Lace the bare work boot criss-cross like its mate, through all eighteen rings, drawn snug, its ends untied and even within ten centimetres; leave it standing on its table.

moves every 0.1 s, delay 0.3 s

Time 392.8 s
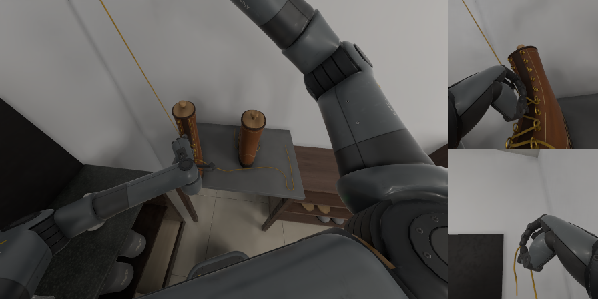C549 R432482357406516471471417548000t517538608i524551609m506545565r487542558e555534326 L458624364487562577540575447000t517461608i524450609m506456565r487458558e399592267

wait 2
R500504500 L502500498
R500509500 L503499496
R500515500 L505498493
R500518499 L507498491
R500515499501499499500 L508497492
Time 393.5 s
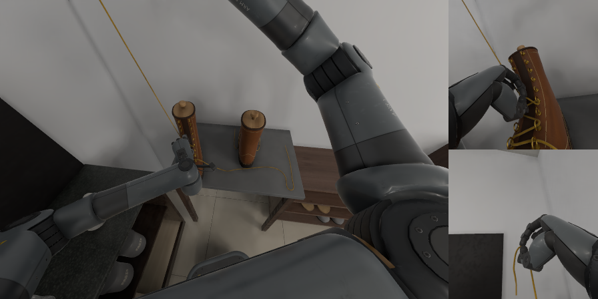C549 R432483357406516471471417548000t517538608i524551609m506545565r487542558e555535326 L458624363487562577540575447000t517461608i524450609m506456565r487458558e399592267

R500511500 L508494494
L507492499
L507491504
L504492507
L500494509
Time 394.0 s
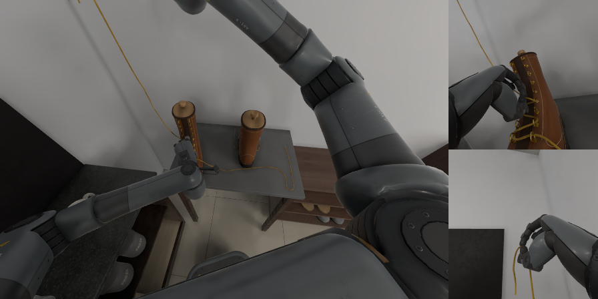C549 R432490357406517471470417548000t517538608i524551609m506545565r487542558e556540326 L462622360487562577540575447000t517461608i524450609m506456565r487458558e400593267

R500496500 L495497509
R500493500 L492499509
R500489499 L490502506
R500486499 L489504503e494495498
R500486500 L490505501
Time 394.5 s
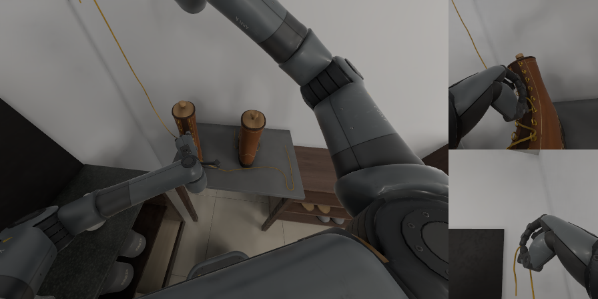C549 R432489357406517471470417548000t517538608i524551609m506545565r487542558e556540326 L462619364487562577540575447000t517461608i524450609m506456565r487458558e401592269

R500488500 L493505500
R500492500 L496504499
R500495500 L498501500
hold
hold
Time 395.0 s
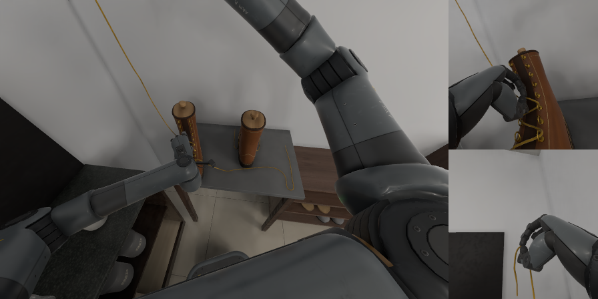C549 R432483357406517471470417547000t517538608i524551609m506545565r487542558e555536326 L457621365487562577540575447000t517461608i524450609m506456565r487458558e399591268

hold
hold
hold
hold
hold
